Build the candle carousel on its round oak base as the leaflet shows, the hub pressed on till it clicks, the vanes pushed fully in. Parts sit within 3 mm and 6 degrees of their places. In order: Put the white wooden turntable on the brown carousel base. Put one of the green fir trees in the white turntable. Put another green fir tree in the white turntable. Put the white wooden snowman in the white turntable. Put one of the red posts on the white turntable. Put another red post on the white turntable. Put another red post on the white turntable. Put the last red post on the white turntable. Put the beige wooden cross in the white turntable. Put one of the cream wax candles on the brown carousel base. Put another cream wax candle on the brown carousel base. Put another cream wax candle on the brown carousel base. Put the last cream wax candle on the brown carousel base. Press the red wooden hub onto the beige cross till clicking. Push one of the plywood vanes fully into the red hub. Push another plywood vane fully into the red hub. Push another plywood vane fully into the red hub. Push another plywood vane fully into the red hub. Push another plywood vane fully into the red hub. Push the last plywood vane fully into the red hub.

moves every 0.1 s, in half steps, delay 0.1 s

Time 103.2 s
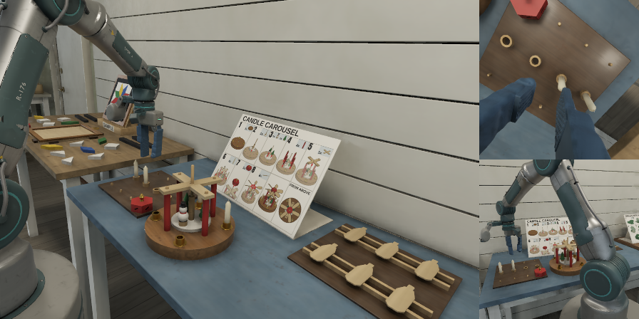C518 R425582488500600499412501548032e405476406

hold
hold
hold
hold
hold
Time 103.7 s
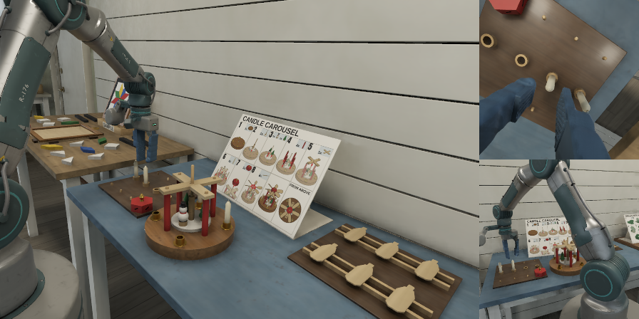C518 R423585489500600500413500550032e405477407

hold
R502498496
hold
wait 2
R502522498
R504548496
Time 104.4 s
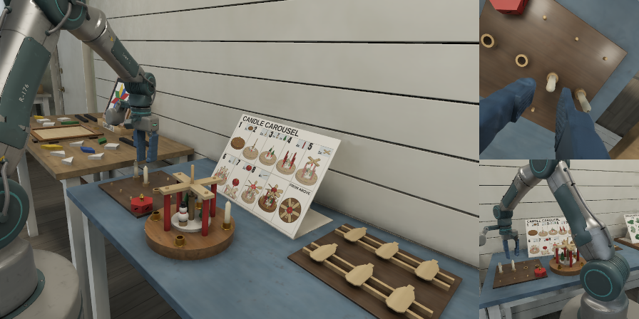C518 R424585489499600500413500550032e405477407

R506558494
R506546494
R506534494
R506528494500500500468
R504514496
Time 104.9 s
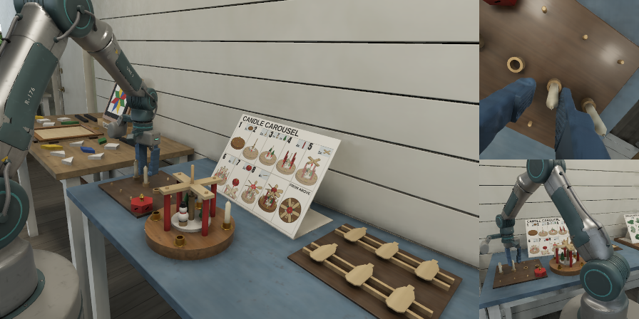C518 R425598488499600499413500550032e407480412

hold
hold
hold
hold
R500492498
R500466498
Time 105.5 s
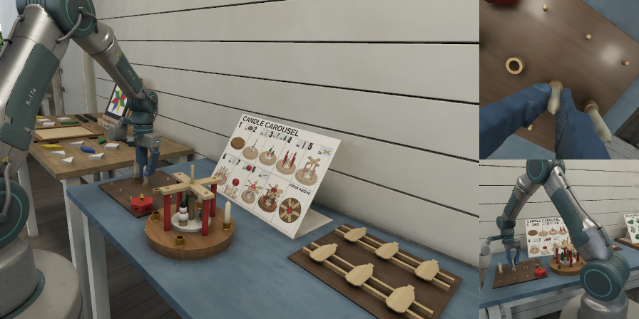C518 R425599488499600499413500550012e407481413

R500432498
R504396490
R511380478
R528392447500502500500
R543420416500504500500
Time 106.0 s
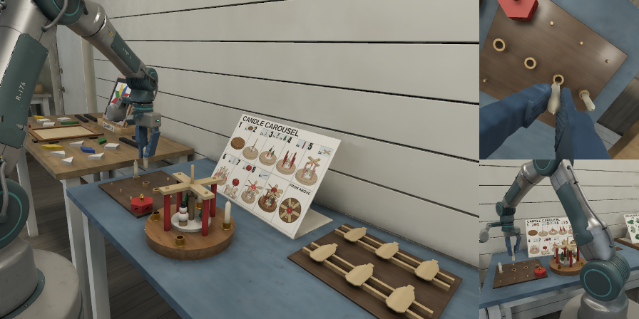C518 R427578486500600500413500550012e406475404

R556450390500506500500
R563464380498506500500
R565474376
R565476376498504498500
R563476376498506498500
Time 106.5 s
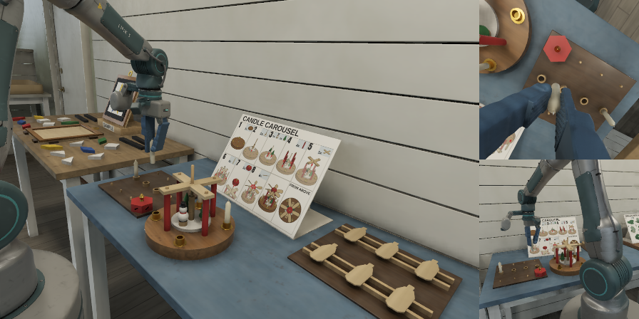C518 R440567459499600501415499553012e405466381

R563474376498506498500
R563474378496506500500
R563476378496506498500
R563476378498506498500
R563476376498504498500
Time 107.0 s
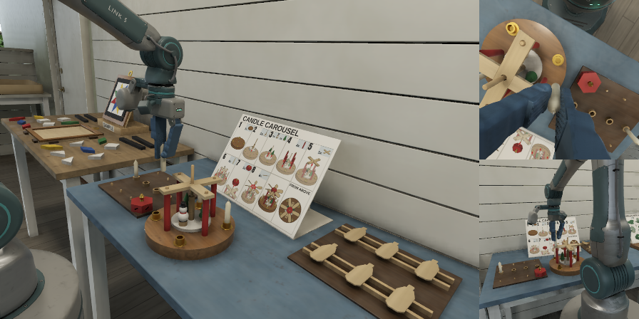C518 R456562429499600501418499557012e400463363

R563478376496504498500
R561490380496506498500
R550532400
R537576425
R522608461496502498500
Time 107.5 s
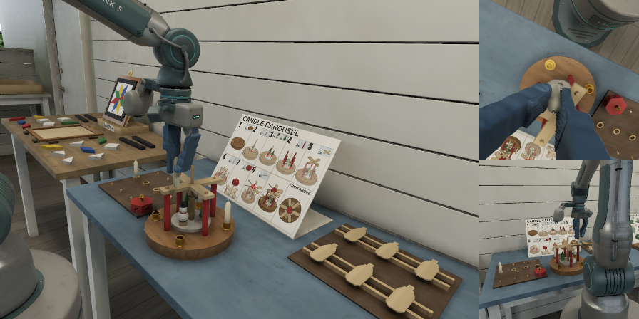C518 R469562402499600502420498560012e394462356

R509614484
R498594496
R496566498
R496532498
hold
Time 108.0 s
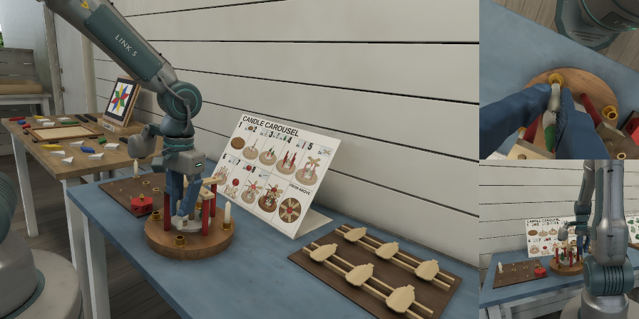C518 R471585398500600500421500561012e405463362

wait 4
R498498500
hold
hold
R498508500
R498518500500500502500
R500520500
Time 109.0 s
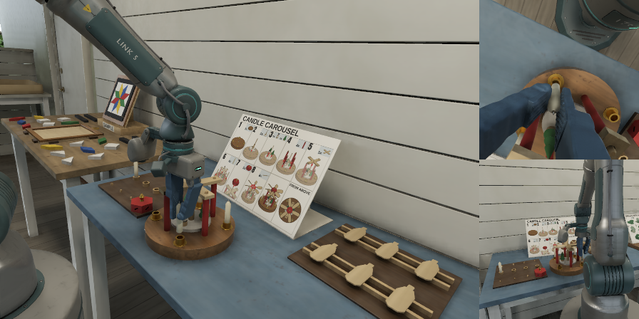C518 R471587398500600500421500561012e406463362

R500516500500500500500
R498512498
R498512498
R498514500
R498518500
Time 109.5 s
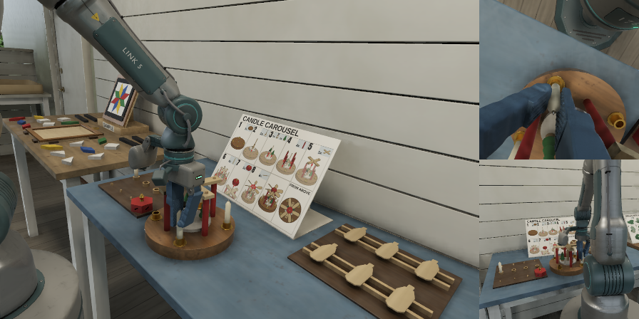C518 R471592399499600500421500561012e410464365

R498512500
hold
hold
R496500498500500500516
hold
hold
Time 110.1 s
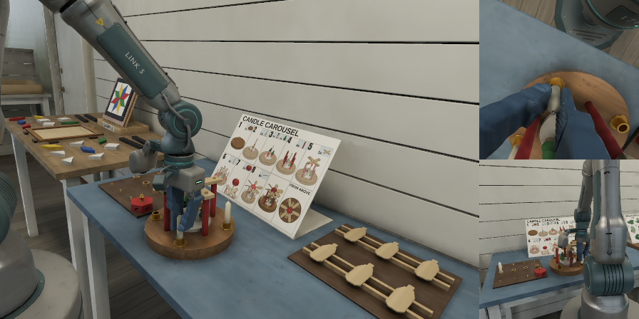C518 R471593399500600500421500561014e411464365

hold
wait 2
R498484502
R494458504
R494424504
R494394502
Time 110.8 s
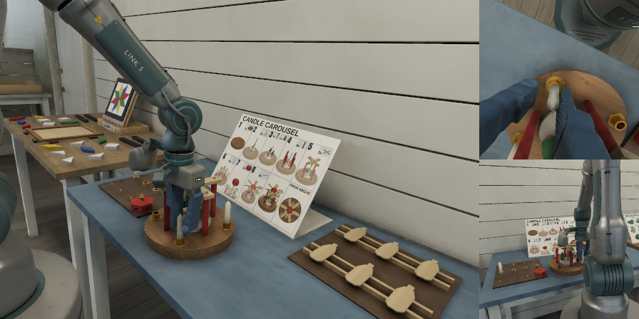C518 R471590399499600500421500561028e409464364

R494376506
R489372516500502500500
R476396541500504500504
R457442574500508502500
R440484602500510502500
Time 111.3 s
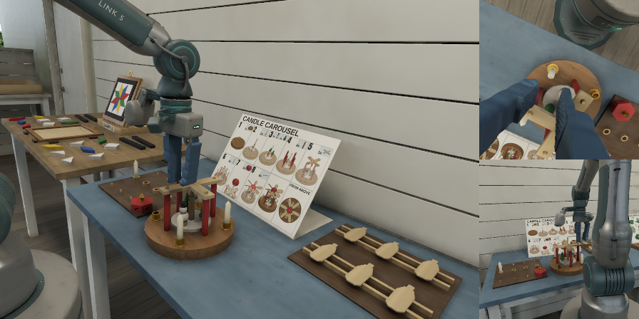C518 R467562404500600500422500562032e395462356

R434512612500512502500
R432520613500512502500
R432524613502512502500
R432524613502512500500
R434524614504512500500
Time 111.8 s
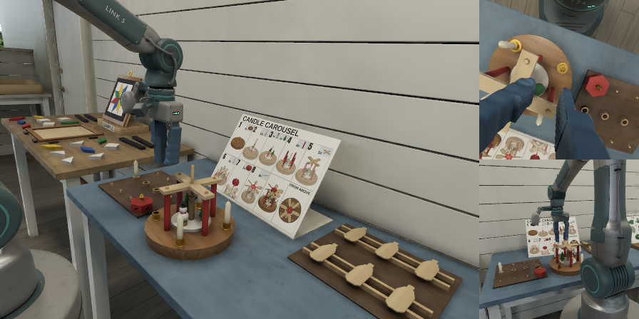C518 R454564429500600499428501569032e399463362

R434526614504512502500
R434526614504512502500
R433526616502512502500
R431524615502512502500
R434524614502512502500
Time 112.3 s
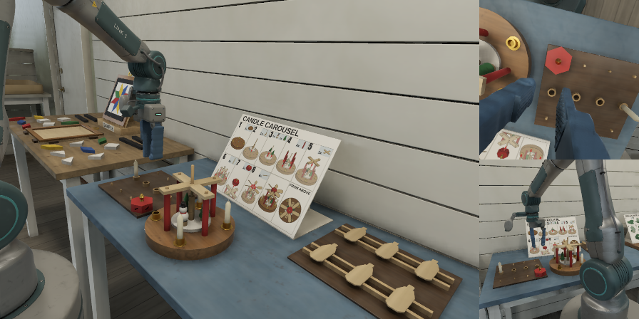C518 R437571460500600499437501577032e405467384

R434524614504512500500
R434526614504512500500
R432526613504512500500
R436526610502512502500
R440526604502512502500
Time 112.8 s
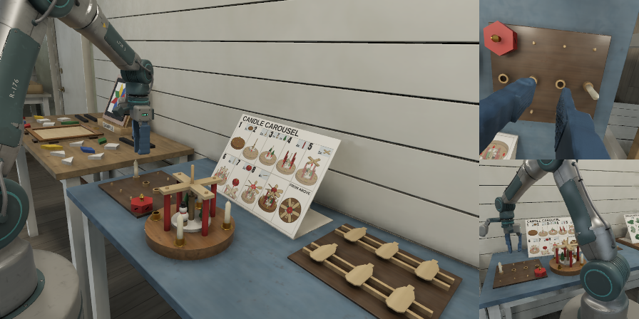C518 R422576486500600499444501583032e404474402

R453532580502510502500
R470538547
R487534518
hold
hold
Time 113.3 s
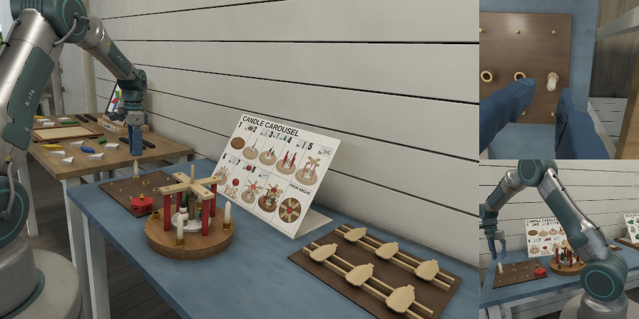C518 R412584503499600499450501586032e402483417

R502498498502500500500
hold
R502504498
R502524496
R502546494
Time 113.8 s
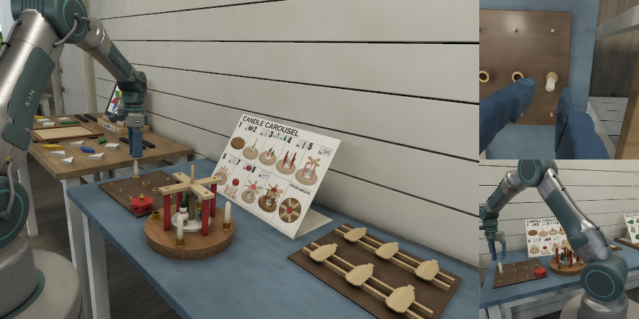C518 R413586503499600500450500586032e402483417

R504552492
R504546492
R504534490
R502528490500500498468
R502512494
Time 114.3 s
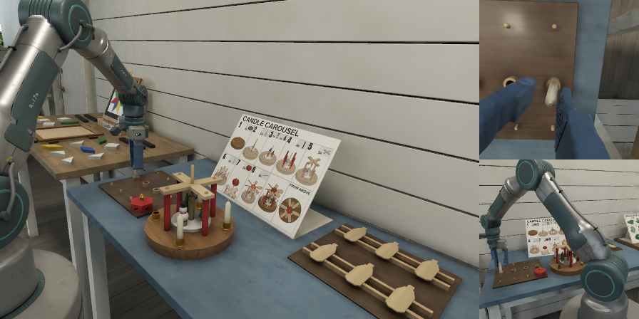C518 R413598502499600500450500586032e403486420

hold
hold
hold
R500498498
R500494498
R500468498
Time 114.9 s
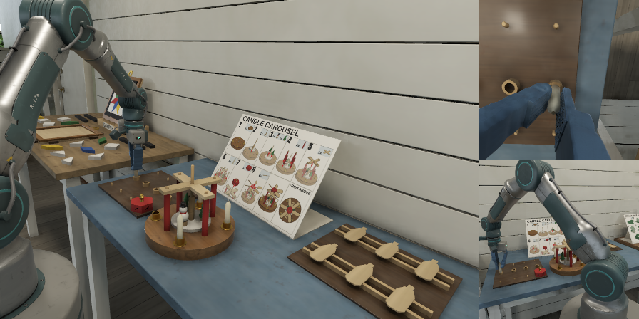C518 R414599501500600500450500586012e402486421

R504442492502502500500
R518432461502514500500
R533444421500526502500
R546460394500536502500
R551470384500540500500
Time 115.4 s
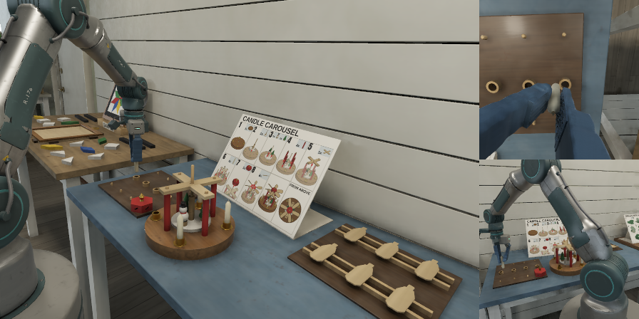C518 R418587492500600501460499592012e404476407

R553476382498542500500
R553476380498542500500
R553478380498542500500
R553478380498542498500
R553478380496542498500
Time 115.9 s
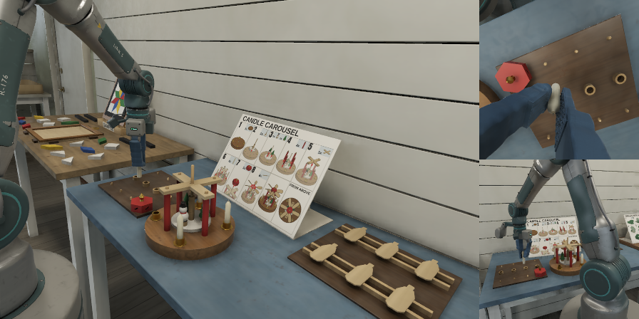C518 R429582465499600502492498600012e404468388

R553478380496542498500
R553478380498540500500
R555484384498540500500
R560506402498532498500
R563532426496524498500
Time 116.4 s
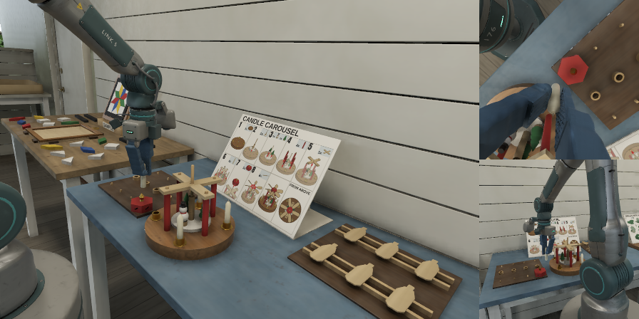C518 R442578436499600502527499596012e401463367

R554542456496512498500
R537538477498506498500
R518520491
hold
hold
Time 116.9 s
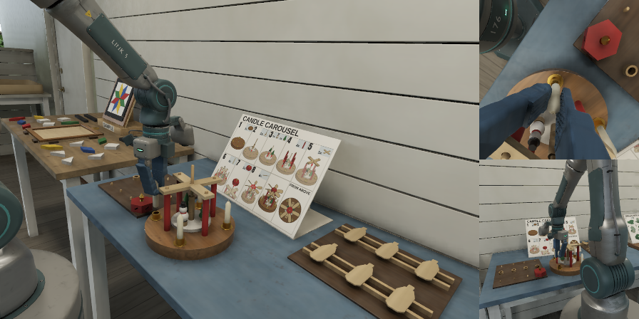C518 R453586426500600500538500592012e404463368

R498498500
hold
R498504500
R498514498
R498520498498500500500
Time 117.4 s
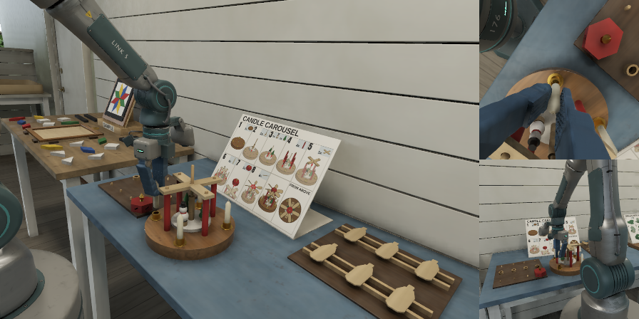C518 R453586426500600500538500592012e405464369

R500516498
R500512498
R498512498
R498514498
R498518500
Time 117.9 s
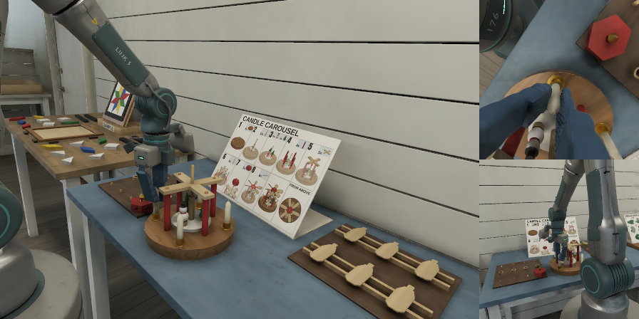C518 R453590425500600499538501592012e407464371

R498516498
hold
hold
R498500498500500500516
hold
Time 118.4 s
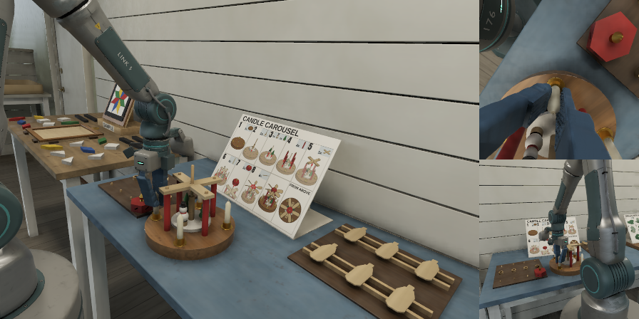C518 R453593425500600499538500592012e408464372

hold
hold
R500494500
R502476502
R500452506502500500540
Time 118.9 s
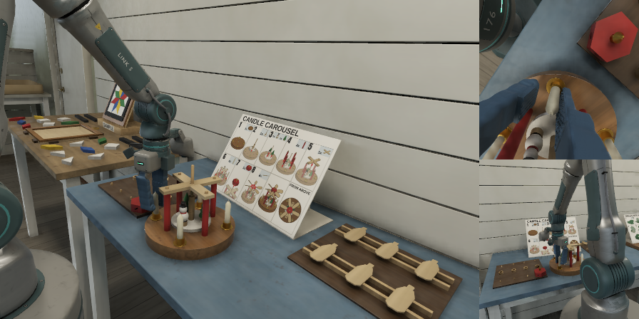C518 R453593426500600499538501592028e408464372

R492422506502500500540
R480410509500500500540
R459442532500496500540
R444492560500492500500
R447536582500490502500
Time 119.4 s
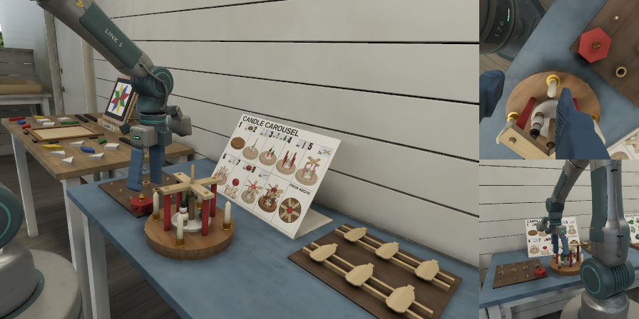C518 R449578428501600500538500593068e401463365

R458554592500488502500
R469560589500488502500
R473556581502488502500
R480542561502490502500
R486528542
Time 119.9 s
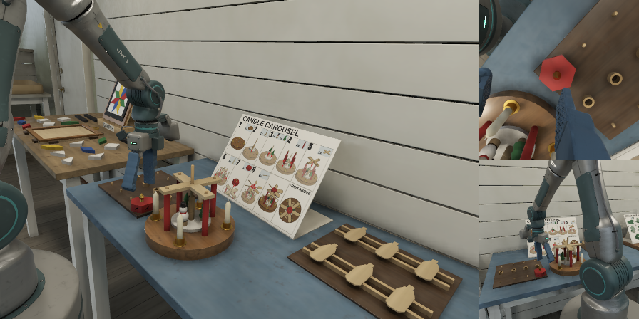C518 R439591451500600499528501596080e408468386

R493514522
hold
hold
hold
hold
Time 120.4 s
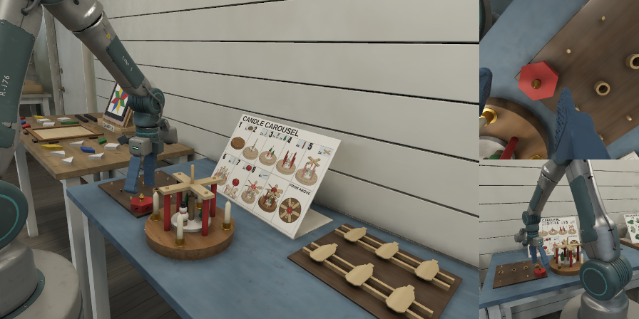C518 R438593455499600499526501596080e409469389

R498498498
hold
R496498500 B500499500
R496498502 B500498500
R496498504 B499497500
R494498504 B499496500
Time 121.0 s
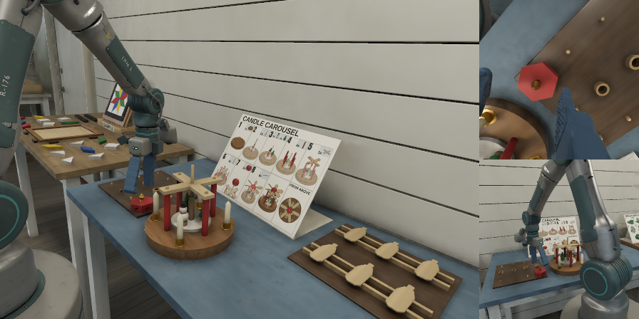C518 R438593456499600499526501597080e409469389

R492498504 B499495500
R492498504 B499495500
R490498506 B499494500
R488496508 B499493500
R488498510 B499492500
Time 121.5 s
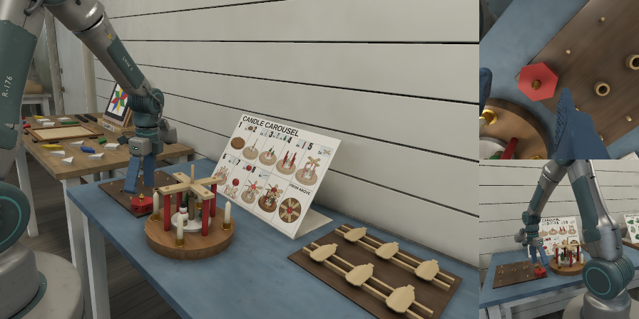C518 R438593456499600499526501596080e410469388

R488498510 B498491500
R484498509 B498491500
R484496509 B498490500
R481498513 B498489500
R481498513 B498488500
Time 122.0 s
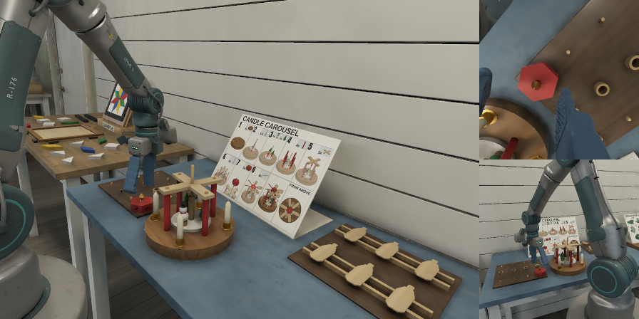C518 R438593456500600499526501597080e413470386

R481498513 B498488500
R479498515 B498487500
R477498517 B497487500
R477498515 B497486500
R475498515 B497486500
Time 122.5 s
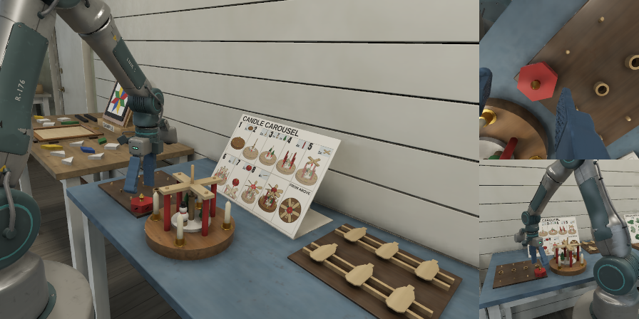C518 R438594456500600499526501596080e416470385

R477498517 B497485500
R475496519 B497484500
R473496519 B497483500
R473498519 B497483500
R473498519 B497483500
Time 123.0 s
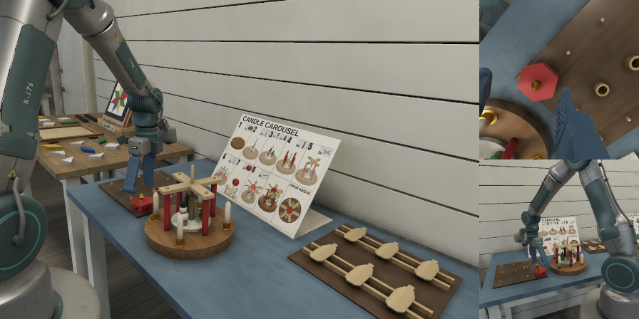C518 R438593456500600499526501596080e420471383

R473498521 B497483500
R473498521 B497483500
R473498521 B497482500
R471498521 B497482500
R471498521 B496482500
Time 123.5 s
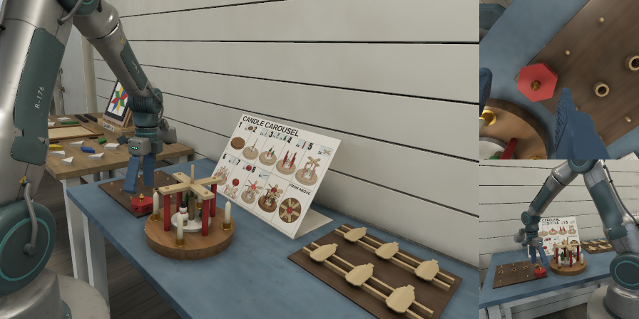C518 R438594456500600499526501597080e426473381

R471498521 B496482500
R471496521 B496481500
R471496521 B497481500
R471498523 B497481500
R469498523 B497481500
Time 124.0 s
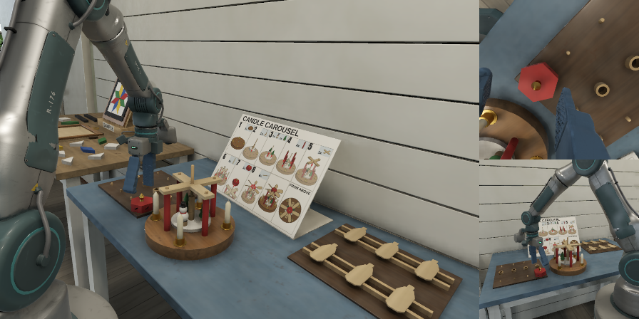C518 R437593456500600499526501596080e429475379

R471498523 B496481500
R471498521 B496481500
R471498521 B497482500
R471496521 B497482500
R471496521 B497482500
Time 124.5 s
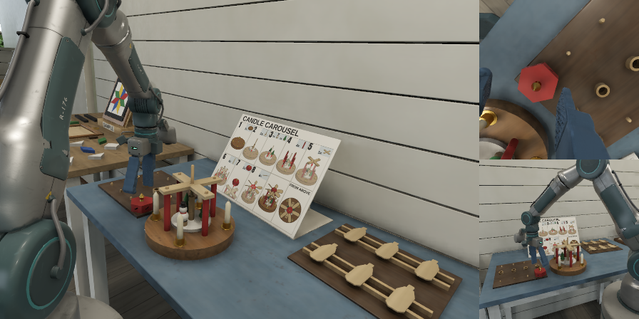C518 R437593456500600499526501597080e435477377

R473498519 B496482500
R473498519 B497482500
R473498519 B497482500
R473496521 B497483500
R475498519 B496483500
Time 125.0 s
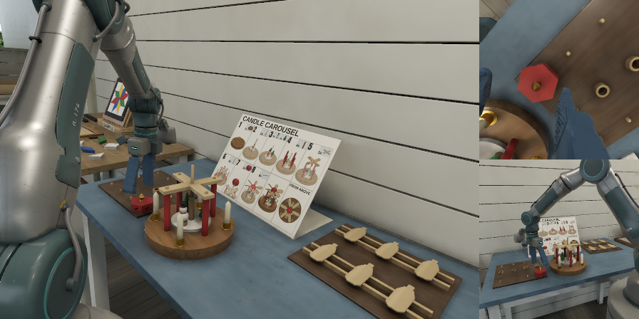C518 R438594456500600499526501596080e438479375

R473496519 B497484500
R477498517 B497484500
R477498519 B497485500
R477498515 B497485500
R477496515 B497486500
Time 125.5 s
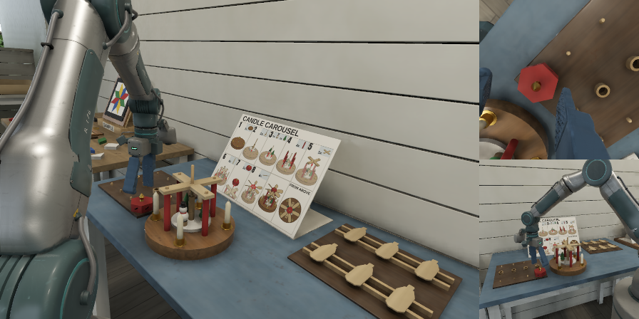C518 R437594456500600499526501596080e442482374

R479498515 B498486500
R479498515 B498487500
R481496513 B498487500
R482496511 B497488500
R484498511 B498489500
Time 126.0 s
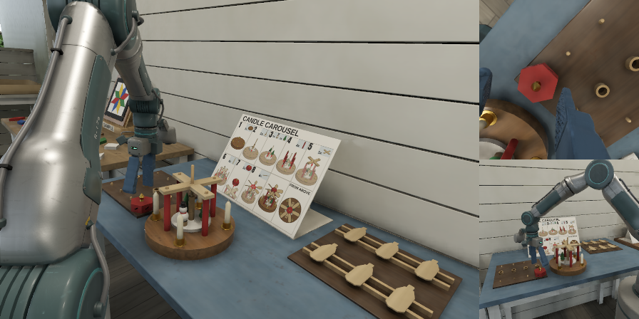C518 R438593456500600499526501597080e445485373

R486498511 B498490500
R486498511 B498490500
R486496507 B498491500
R488496506 B499492500
R490498508 B499493500
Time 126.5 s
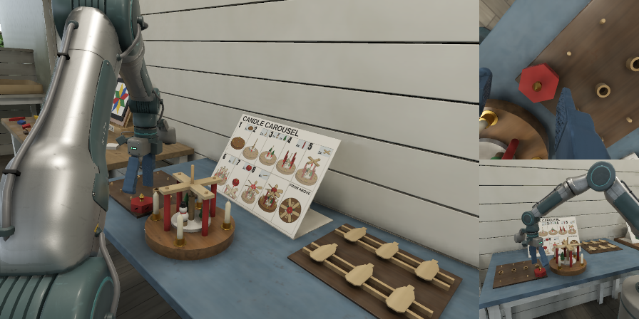C518 R438593456500600499526501596080e447487372

R492498506 B499493500
R492496506 B499494500
R492496504 B499495500
R494498504 B499496500
R496498500 B499497500
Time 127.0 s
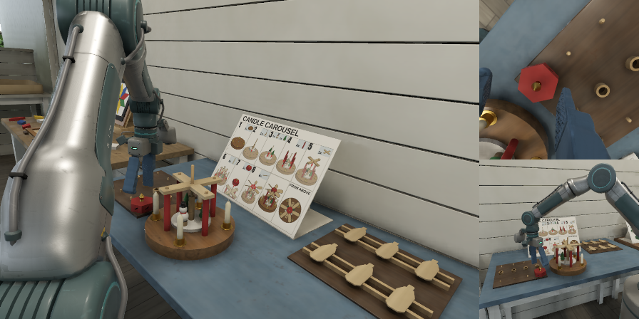C518 R437594456500600499526501597080e448488371

R498496500
B500499500
hold
hold
hold
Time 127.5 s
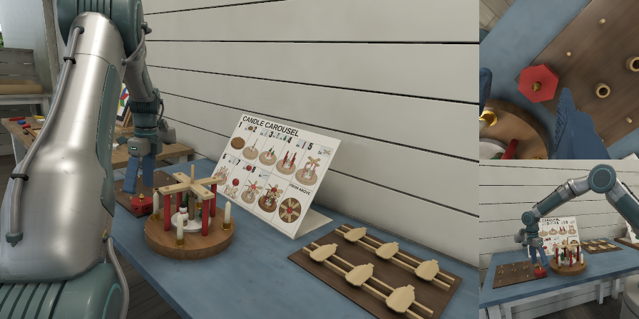C518 R438594456500600499526501597080e449489371

hold
R502522496
R504544494
R504556494
R502544494502500500500
R500534492
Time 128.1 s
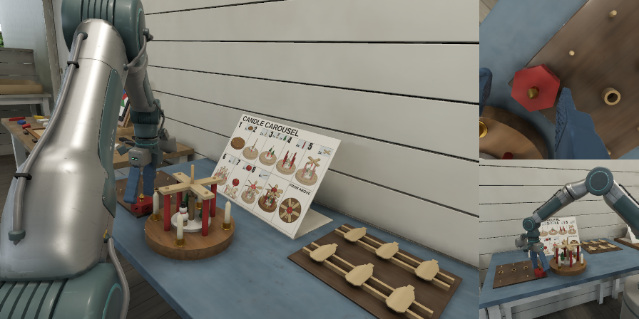C518 R438602455500600499526501597080e449491373

R500526490502500500460
hold
R500502496
hold
hold
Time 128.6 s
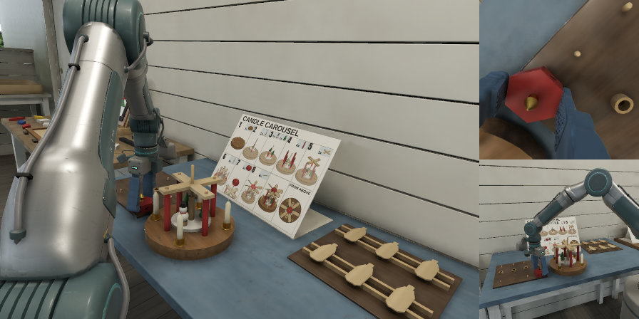C518 R438607454500600500526500597060e448492374

hold
R500494498
R502470498
R502438498
R502402496
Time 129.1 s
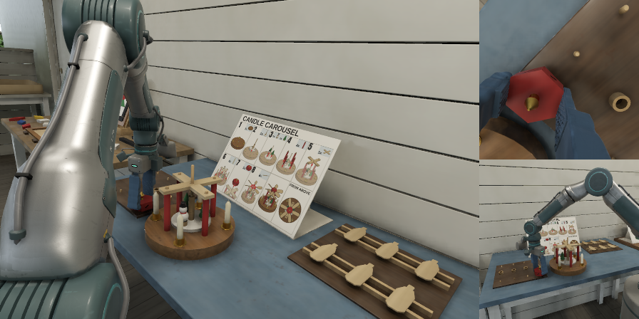C518 R438604454500600500526500597059e448491374

R500384496
R506374494500498500500
R517376487498496500500
R543390470498492500500
R566408455500488500500
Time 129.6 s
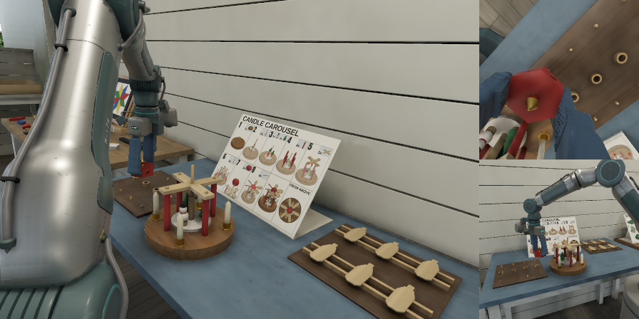C518 R440575453499600500524500597059e450483364

R586428441500484500500
R594440438500482500500
R599448436498480498500
R597450434498480498500
R592454438498482498500
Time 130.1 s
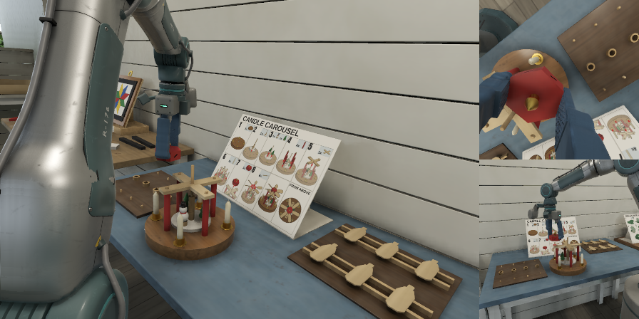C518 R462559438499600501509499600059e458472348

R582462443500484498500
R558490460500488498500
R531514477
R510522492
hold
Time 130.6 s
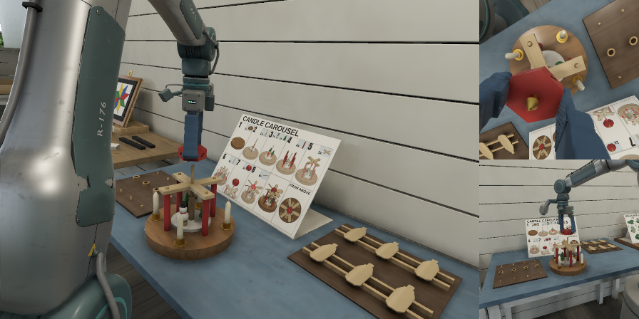C518 R476556428499600501499499600059e463468337

R500498498
hold
hold
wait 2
R502498496
hold
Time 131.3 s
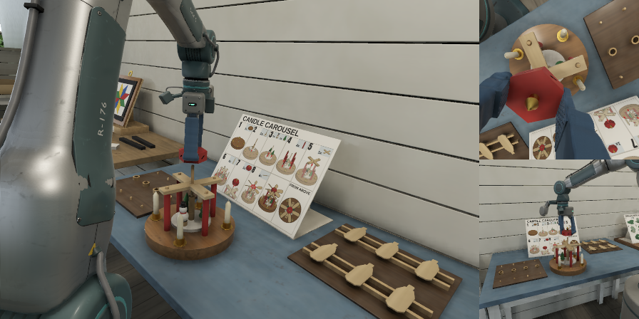C518 R476557428500600501500499600059e463468338

hold
hold
R500506498
R500516498
R498520498498500500500
R498514498
